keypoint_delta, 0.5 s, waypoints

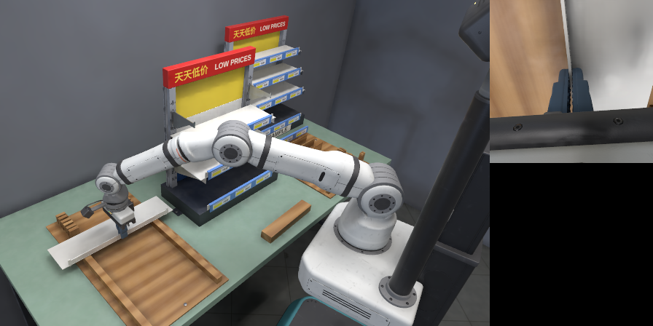R -315 897 866, 3 100 4, -71 0 70, 3. Base. Camera 937, 5 57 82, 100 -8 0

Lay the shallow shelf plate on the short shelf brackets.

R500476499497499504503499498 B500500500
